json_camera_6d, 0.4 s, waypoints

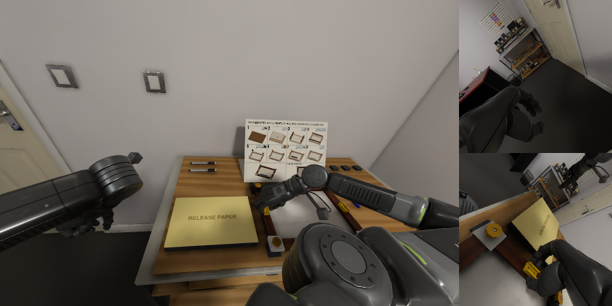R 139 210 578, -10 65 75, -99 2 -15, 24, tips 15 27 125, 23 67 125, 7 66 125, -10 43 56, -22 41 51. L -342 191 403, -12 82 56, 99 8 10, 17, tips 15 -31 124, 23 -63 125, 6 -63 125, -10 -40 66, -21 -39 59. Base. Head -50 30. Camera 537, 7 -83 -55
{"right": {"position": [0.139, 0.210, 0.578], "rotation": [0.114, 0.759, -0.641, -0.989, 0.023, -0.149], "gripper": 0.024, "thumb": [0.015, 0.027, 0.125], "index": [0.023, 0.067, 0.125], "middle": [0.007, 0.066, 0.125], "ring": [-0.010, 0.043, 0.056], "little": [-0.022, 0.041, 0.051]}, "left": {"position": [-0.342, 0.191, 0.403], "rotation": [-0.032, -0.570, 0.821, 0.992, 0.084, 0.096], "gripper": 0.017, "thumb": [0.015, -0.031, 0.124], "index": [0.023, -0.063, 0.125], "middle": [0.006, -0.063, 0.125], "ring": [-0.010, -0.040, 0.066], "little": [-0.021, -0.039, 0.059]}, "base": [0.000, 0.000, 0.000], "head": [-0.871, 0.523]}

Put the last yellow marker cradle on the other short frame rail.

{"right": {"position": [0.139, 0.210, 0.579], "rotation": [0.105, 0.709, -0.697, -0.990, 0.009, -0.140], "gripper": 0.026, "thumb": [0.015, 0.027, 0.124], "index": [0.023, 0.068, 0.125], "middle": [0.007, 0.066, 0.125], "ring": [-0.010, 0.041, 0.065], "little": [-0.021, 0.039, 0.056]}, "left": {"position": [-0.343, 0.192, 0.403], "rotation": [-0.032, -0.570, 0.821, 0.992, 0.084, 0.097], "gripper": 0.017, "thumb": [0.015, -0.031, 0.124], "index": [0.024, -0.063, 0.126], "middle": [0.006, -0.063, 0.125], "ring": [-0.010, -0.040, 0.065], "little": [-0.021, -0.039, 0.059]}, "base": [0.000, 0.000, 0.000], "head": [-0.871, 0.523]}
